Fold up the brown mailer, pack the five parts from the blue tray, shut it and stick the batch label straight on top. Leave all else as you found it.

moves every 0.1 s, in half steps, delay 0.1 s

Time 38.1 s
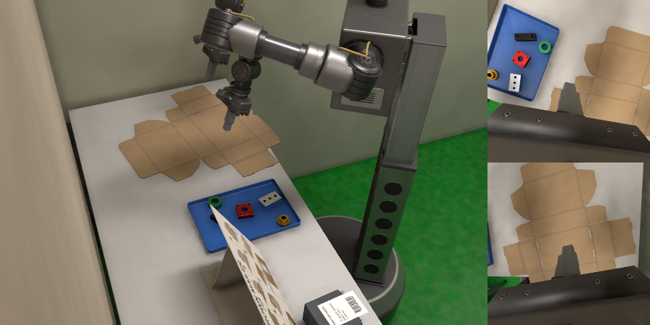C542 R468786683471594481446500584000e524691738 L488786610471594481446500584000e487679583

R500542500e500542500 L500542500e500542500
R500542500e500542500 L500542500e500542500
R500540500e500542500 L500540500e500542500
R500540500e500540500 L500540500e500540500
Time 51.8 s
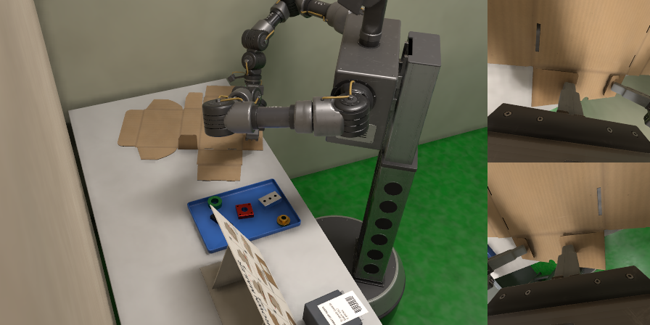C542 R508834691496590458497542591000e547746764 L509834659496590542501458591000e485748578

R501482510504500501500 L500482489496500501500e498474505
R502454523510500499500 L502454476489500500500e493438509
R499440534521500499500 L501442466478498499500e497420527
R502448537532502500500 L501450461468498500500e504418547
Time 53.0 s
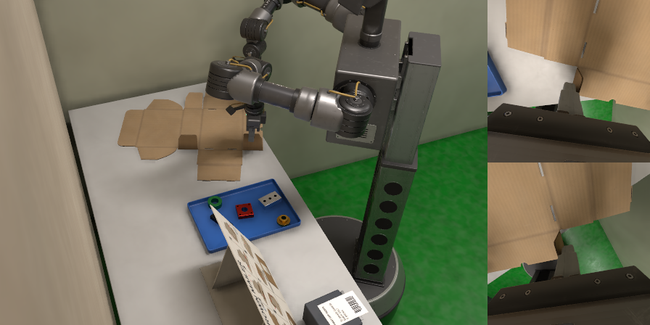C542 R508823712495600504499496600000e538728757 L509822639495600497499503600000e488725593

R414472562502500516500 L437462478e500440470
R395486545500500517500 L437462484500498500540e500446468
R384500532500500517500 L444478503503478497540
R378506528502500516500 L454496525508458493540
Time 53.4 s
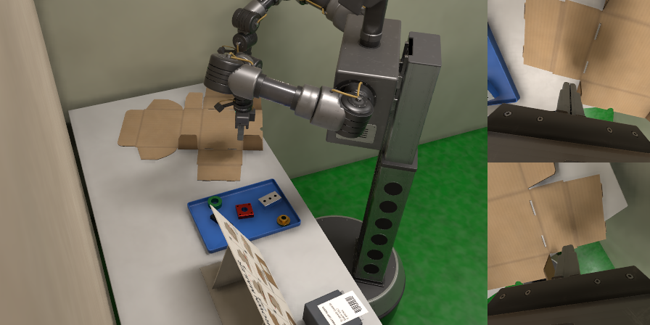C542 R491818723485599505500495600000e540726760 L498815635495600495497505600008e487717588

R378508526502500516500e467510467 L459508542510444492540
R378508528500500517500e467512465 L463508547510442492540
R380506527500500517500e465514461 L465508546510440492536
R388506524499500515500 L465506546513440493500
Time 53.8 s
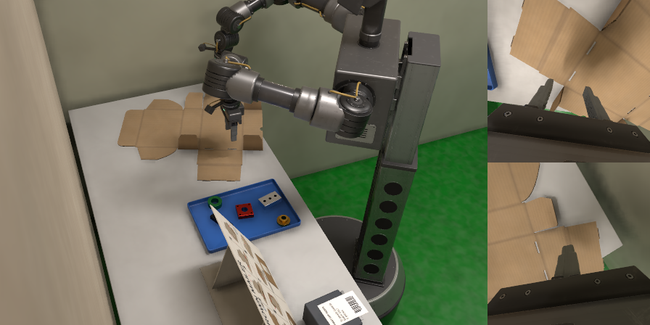C542 R468820728475597505500495600000e535728754 L490816642501600500463500593065e487720587

R422504514500500513500 L465510544513440493500
L469512545513442493500
L475518545510440492500
L484520546510442492500
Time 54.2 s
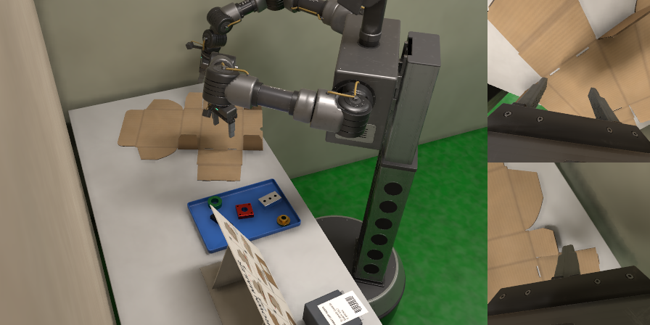C542 R456820731469595505500495600000e530731748 L483818651504599509430496571080e486726588

R500500500500500500500 L491528546510442492500
L495532546513442493500
L497536546513440493500
L499536545513440493500
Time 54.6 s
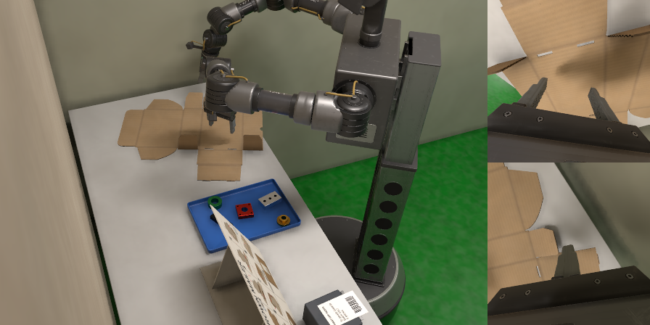C542 R456820731469595505500495600000e530731748 L482824659504598517408497540080e486734590

L501536546510440492500e509546514
L501534544510446492500e509540514
L500522530507464495500
L500510513
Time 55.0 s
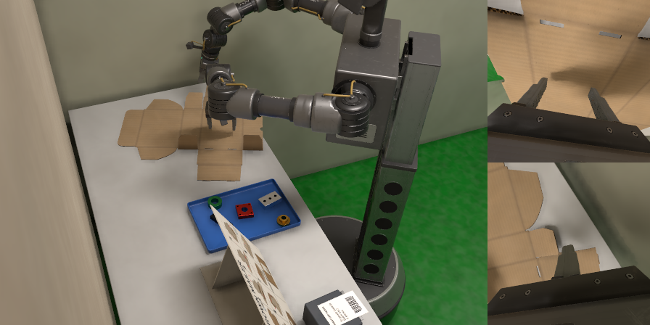C542 R456820731469595505500495600000e530731748 L481830668501597525400500503080e488743593

L501500502503496501500
hold
hold
hold
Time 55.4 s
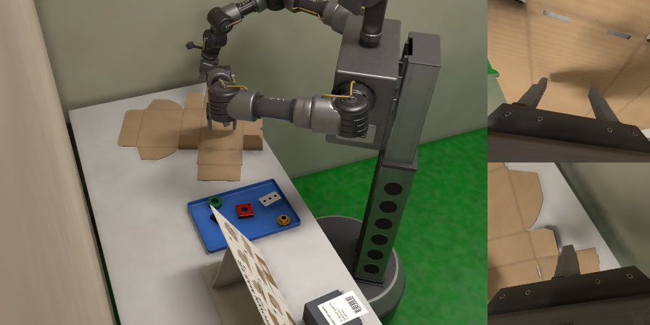C542 R456820730469595505500495600000e530731748 L482831669500596526400500499080e488745593

R487520494 L497506499
R477542489 L495512498
R476560487 L495518498
R483562489 L495518498
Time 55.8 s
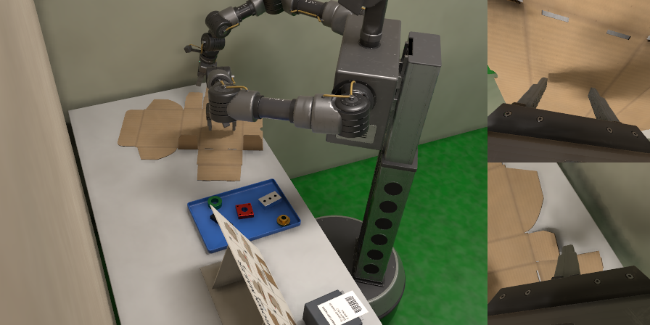C542 R453825729469595505500495600000e528733746 L481832668500596526400500499080e488746593

R494542494 L497518499
R499520498 L500518500
L503518501
R501500497 L502518499
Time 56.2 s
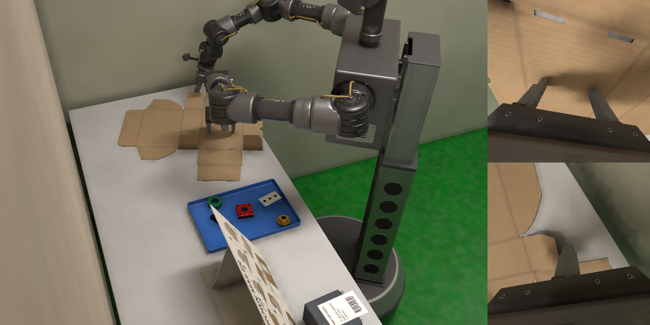C542 R452832728469595505500495600000e526739742 L480836668500596526400500499079e488748593

R500500487500502500500 L502518499
R498498477
R496486472 L502518499497502499500
R497470467
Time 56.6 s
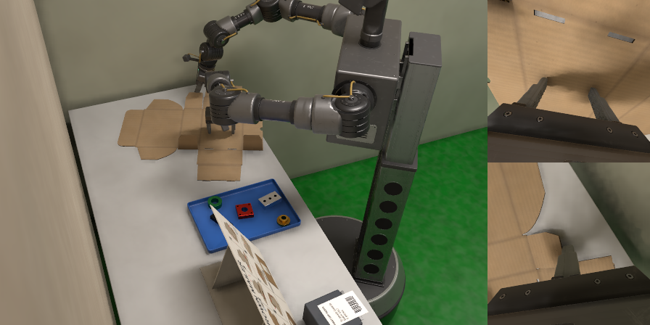C542 R452832726469595506502495600000e525739741 L480836668500596527400500499079e489749593

R497458450
R497456431
R498466416496498499500
R498484410491496499500
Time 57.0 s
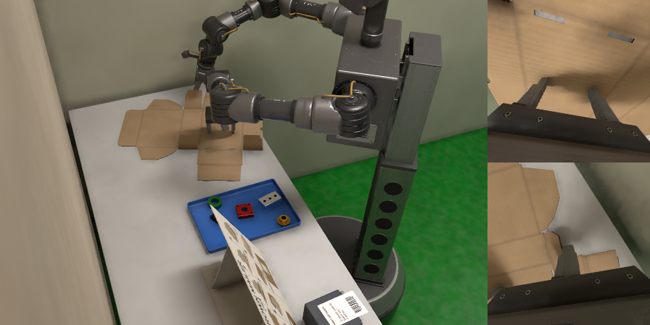C542 R452823717469595505501495600000e524734740 L480836668500597526400500499079e489748594

R498494427481494500500
R497498442470490500500
R499506454464488500500
R498512452460486499500e515526524
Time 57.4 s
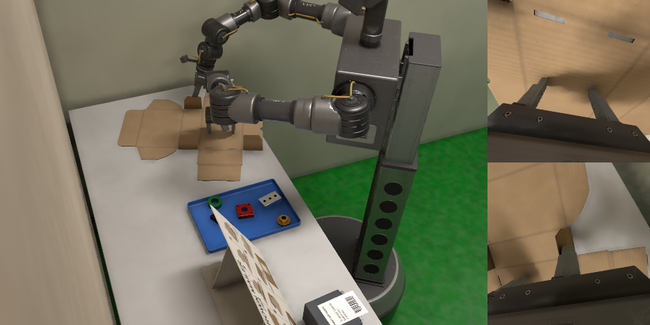C542 R452822704469595492497508600000e523735738 L480836668500597526400500499079e489748594

R498524452460486499500e515536520
R497530456462488501500e512542515
R499546460468490500500
R498554465475492500500
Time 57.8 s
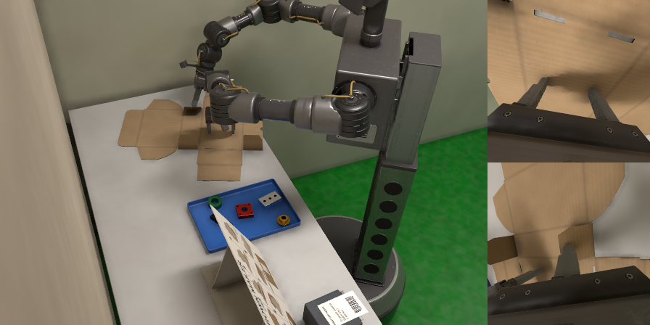C542 R452826695471590466489532594000e525741741 L480836668500597526400500499079e489748594

R498546475
R497530486
R498518494
hold
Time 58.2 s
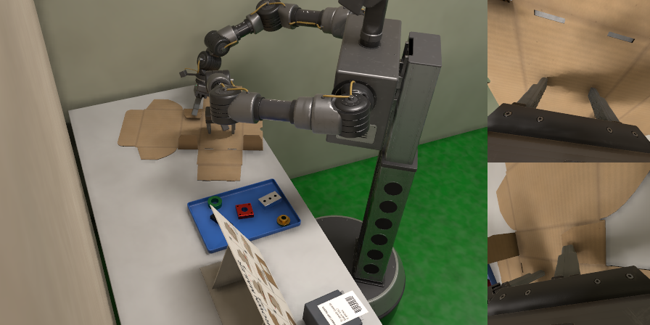C542 R452833691472586458486540591000e526749740 L480836668500597526400500499079e489748594

R500484511504502499500
R498456526508504499500
R498444537519506500500
R499452539527508499500
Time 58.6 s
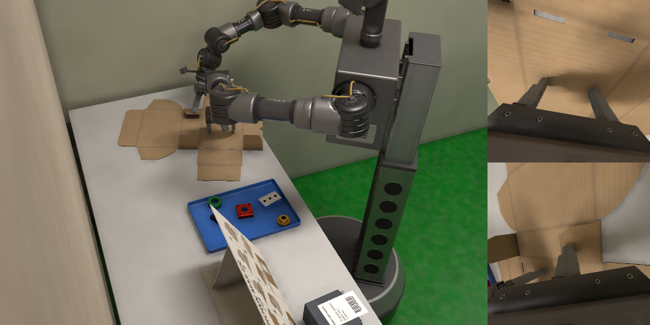C542 R452828693471588461487537592000e526746741 L480836668500597526400500499079e489748594

R499470540534510499500
R496478544535512498500
R497488546536512500500
R497492546536512500500
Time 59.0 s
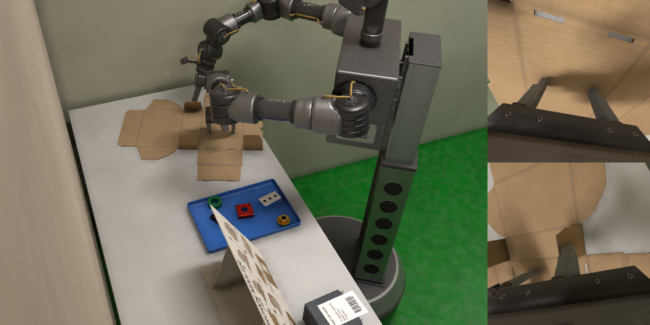C542 R452822701470594483494516598000e525737741 L480836668500597526400500499079e489748594

R499496551534510499500
R498492556527508499500
R509464550516506498500
R527434535506506500540
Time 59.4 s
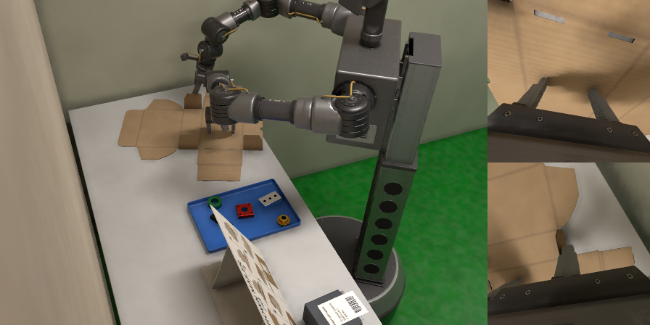C542 R452820710469595503500497600000e523733737 L480836668500597526400500499079e489748594

R557434506490524501540
R584460479477544502540e543478561
R599482463470558500540
R604486459468560500540
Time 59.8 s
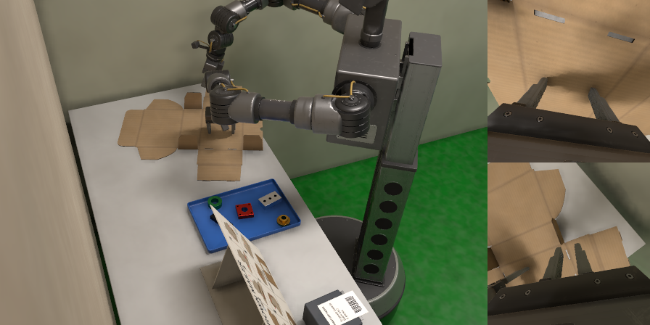C542 R464810711468595502519504598030e528726746 L480836668500597526400500499079e489748594

R606486459468562500540
R606486459466562501540
R606486457466562501540
R606488457466560499529e530498530
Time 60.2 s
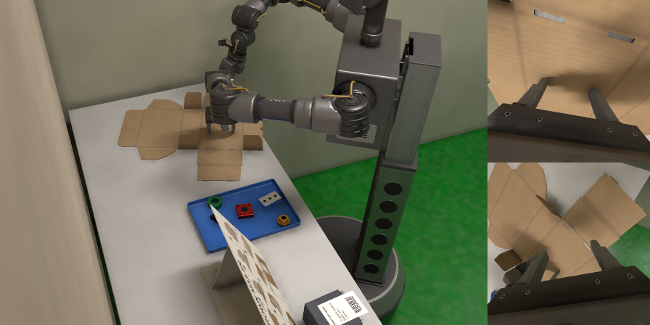C542 R484806703466594496555523580088e536727756 L480836668500597526400500499079e489748594

R604488457466560499500e521478518
R599494461468562499500e508472504
R583518465468562500500e497498497
R565548467468562500500e488532489
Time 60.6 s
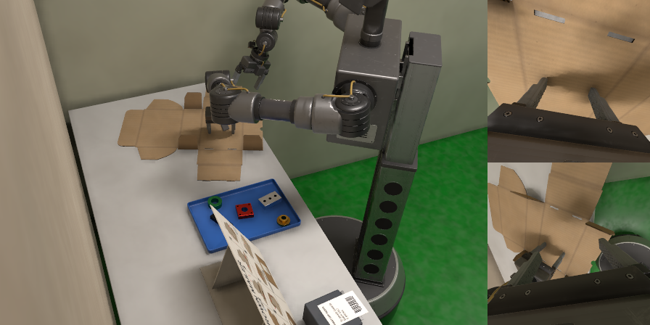C542 R503804696462592491580538547110e540724760 L480836668500597526400500499079e489748594

R541582473466562501500e487570492 Le502510499
R524596479470556500500
R511570490478538499500
R505536496491518499500
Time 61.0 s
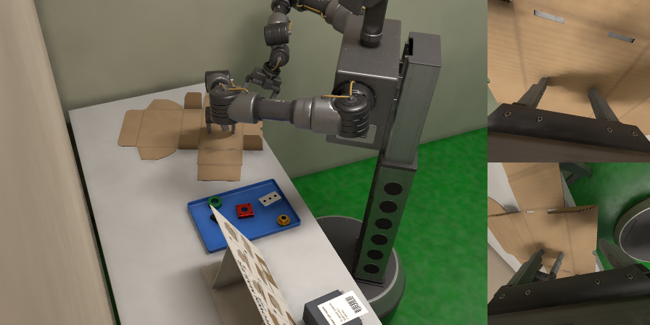C542 R511818691457589488590544505110e538734758 L480836668500597526400500499079e489748594

hold
R498500501500500500500
hold
R498502501
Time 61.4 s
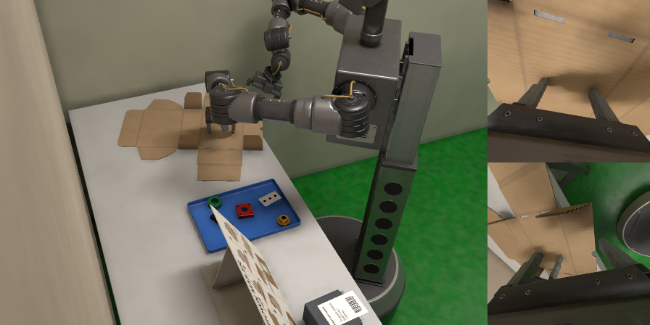C542 R512820691456589488590544500110e538739758 L480836668500597526400500499079e489748594

hold
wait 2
R496502501
R494502502
hold
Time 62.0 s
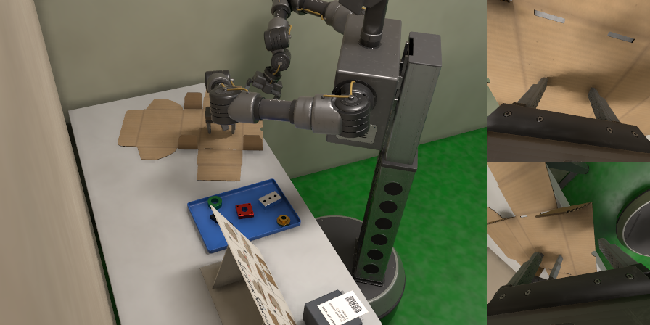C542 R512820691456589488590544500110e538739758 L480836668500597526400500499079e489748594

hold
R498502501
hold
R498516501
R497538499
R497558499
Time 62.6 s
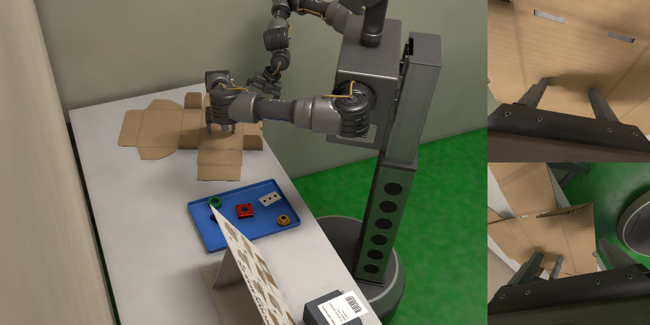C542 R511821691456589488590544500110e539740758 L480836668500597526400500499079e489748594

R499566498
R489560500
R472546499
R462518501
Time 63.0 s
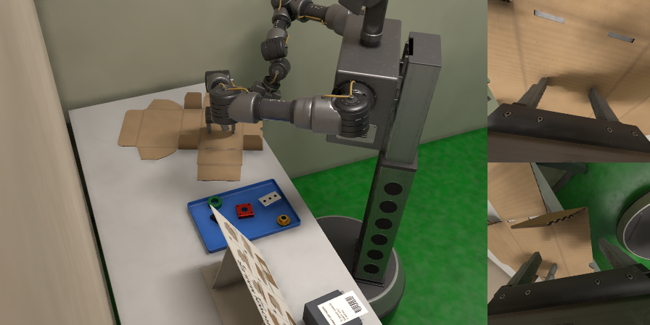C542 R511832690457589488590544501110e541750759 L480836668500597526400500499079e489748594

R470492500
R481472500
R485462501
R478458499499500498500
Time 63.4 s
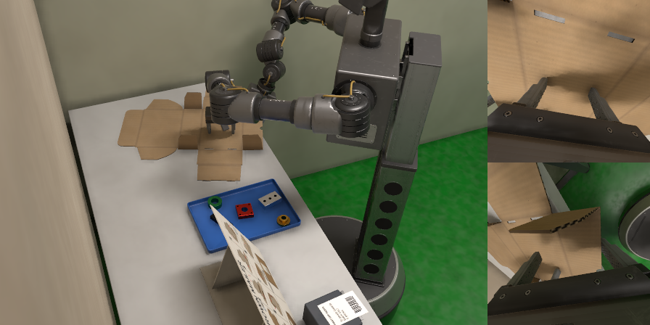C542 R506833690457590488590543501110e541751758 L480836668500597526400500499079e489748594

R470458500499502492500
R460462499500502481500e471444478
R451468500500502470500e466442476
R447480500500500464500e463456462
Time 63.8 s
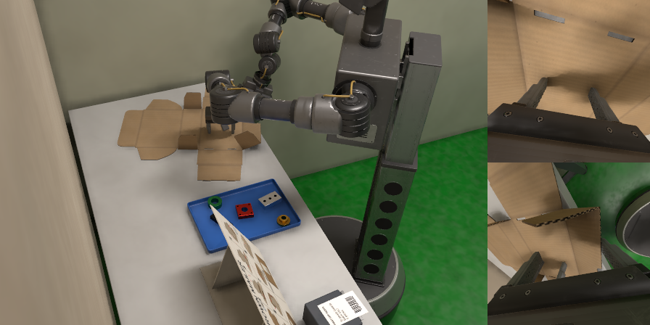C542 R503825690463592488593537501110e538743757 L480836668499597526400500499079e489748594

R442492499500502464500e462472458
R439506500500502464500e456486446
R437520501500502464500e452498436
R448532501500502470500e457506439
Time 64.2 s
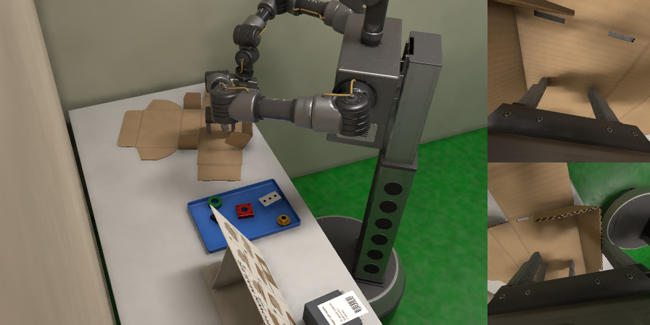C542 R494823690487598488599513501110e530736749 L480836668500597526400500499079e489748594

R466540506500502481500e475516460
R485546512499500492500
R496550514501500496500
R495544510
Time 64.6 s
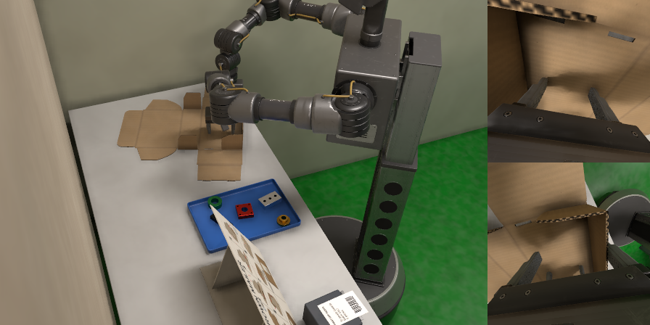C542 R488829691503599488600497500110e525738740 L480836668500596526400500499079e489748594

R496536506
R497530503
R498526501
R496522501 L503504497
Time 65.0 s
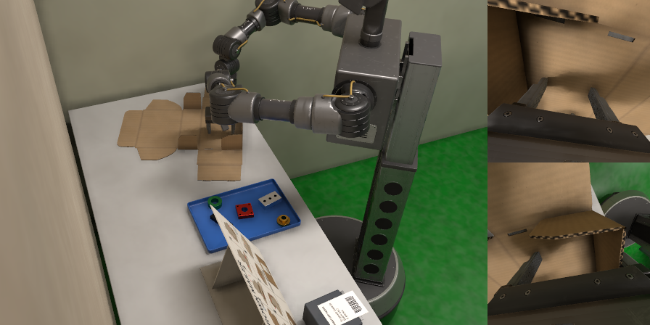C542 R487836692504599488600496500110e524743739 L480836668500597526400500499079e489748594

L502478493
L498452488
L493432486500500500500
L490434484498512501460
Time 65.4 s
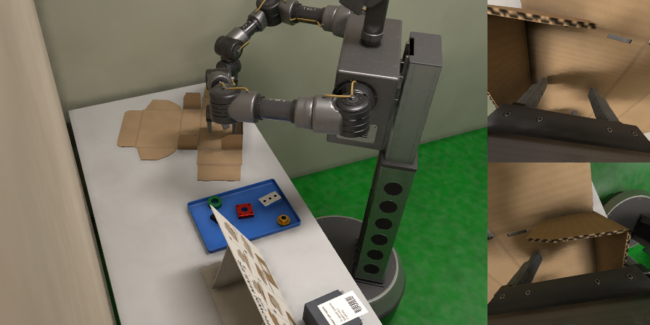C542 R487836692500599488600500500109e525743740 L481832667500597526400500500080e488746592

L478436480497538503500
L467442478493558505500
L461444473493568505500e499426504
L459452474493568505500e504434511
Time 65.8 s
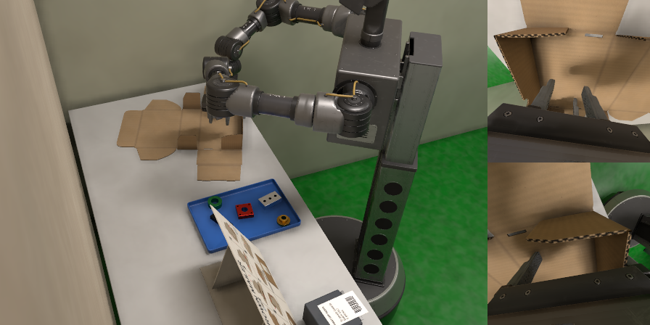C542 R487836692500599488600500500109e525743740 L478819663503597524402498519045e486736589

L454460472494568506500e507442513
L449476469494568506500
L439488466494568506500
L435500466494568506500
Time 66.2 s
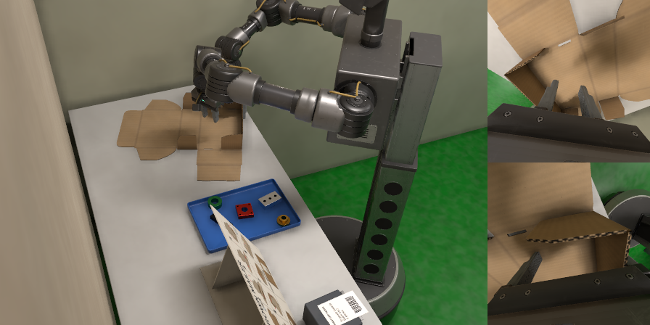C542 R487836692500599488600500500110e525743740 L470811658508598517420496560040e487725591

L432506464492568507500
L432506464492568507500
L432506464492568507500
L430506463494568506500
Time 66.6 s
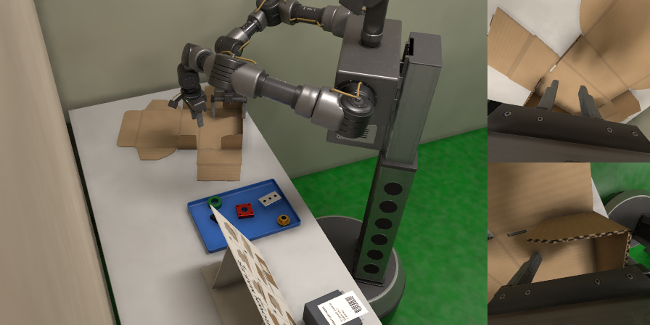C542 R487836692500599488600500500109e525743740 L459811651510599509454497589040e490722598

L432508462494568506500
L443506471496556506500
L468504486497532503500
hold
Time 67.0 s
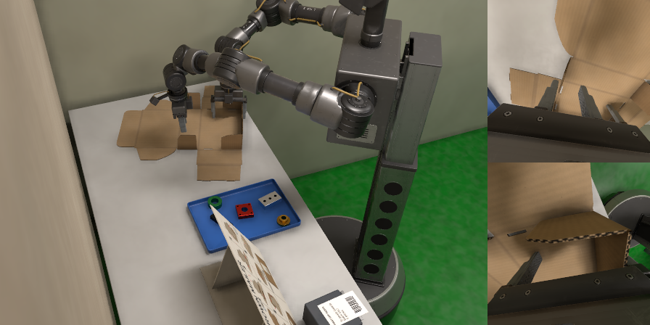C542 R487836692500599488600500500109e525743740 L447811644508600501495499600040e493724606

hold
hold
hold
L496504499
L494508500
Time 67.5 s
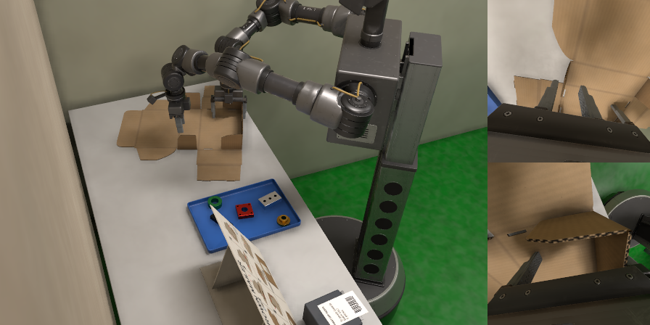C542 R487836692500599488600500500109e525743740 L446811643507600500500500600040e494724607

hold
L494508502
hold
hold
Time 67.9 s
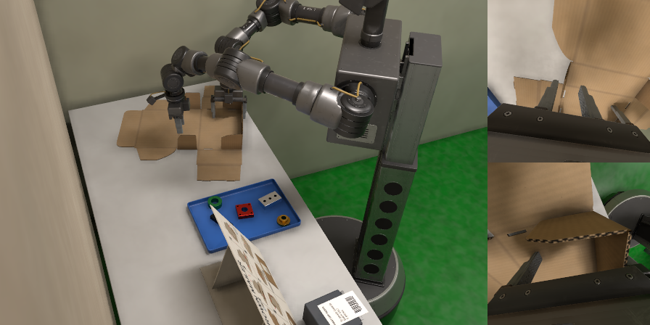C542 R487836692500599488600500500109e525743740 L445812643507600500500500600040e494725608

hold
L496540495
L497572491500500500460
L499578490
L497552497
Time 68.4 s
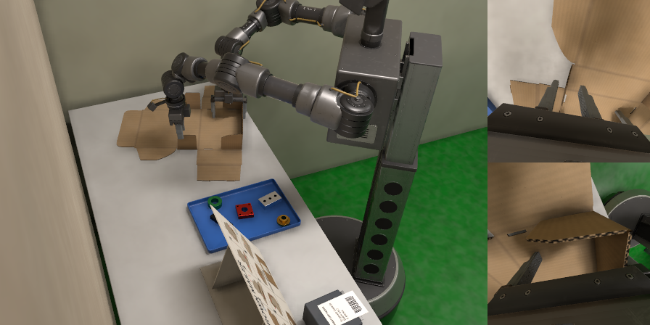C542 R487836692500599488600500500110e525743740 L446820642507600500500500600031e493729607

L498526505
L498512511500498500500
hold
L499510503498498501500
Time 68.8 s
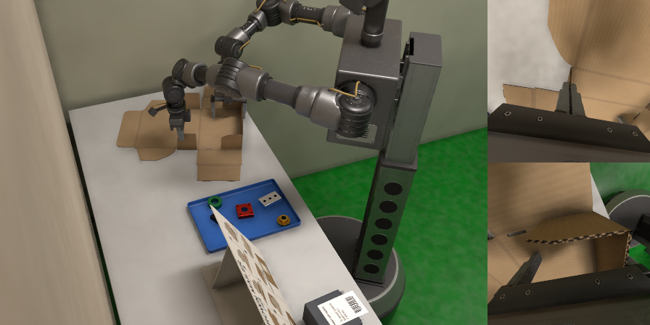C542 R487837692500599488600500500110e525743740 L445824643507600501499499600002e493734608

L504506501498500513500
L513500500497500529500e469462437
L520492502497502541500e465456419
L523490500498502543500e473470429
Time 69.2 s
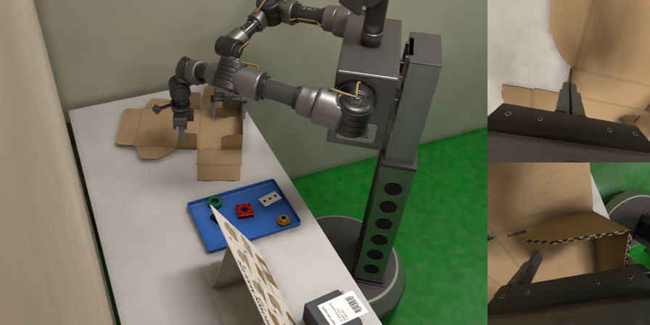C542 R487837692500599488600500500110e525743740 L447822643495600500498500600002e491730604

L526492502499502540500e485470450
L526494502499502539500
L528498501499502539500
L529502503499502539500
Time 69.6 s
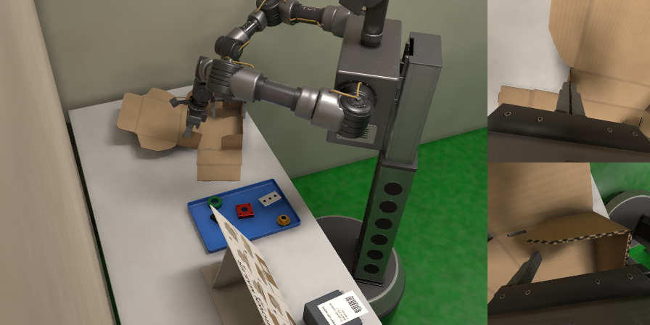C542 R487837692500599488600500501110e525743740 L451819643466594499498500600002e488723593

L529504503501502538500
L532510501500502536500
L545516501500502523500
L560524502
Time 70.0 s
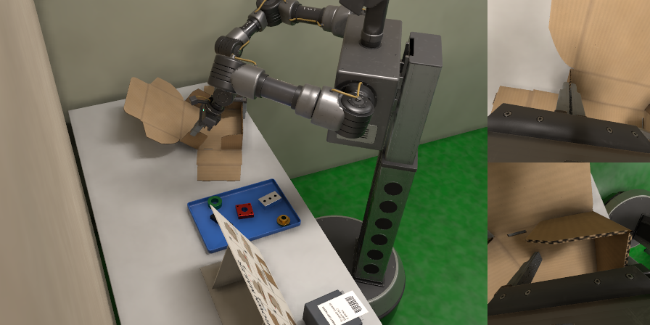C542 R487837692500599488600500501110e525744740 L456818643441581499498499600002e489722597

L573536502
L577546503
L567560504
L556566502
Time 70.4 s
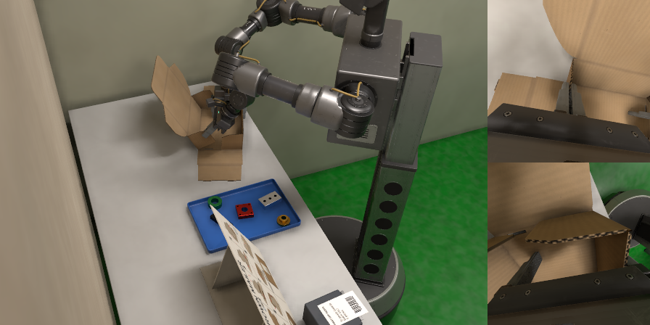C542 R487837692500599488600500501110e525744740 L468820643437578499498500600003e491724603

L537556502e506530517
hold
L498522501
hold
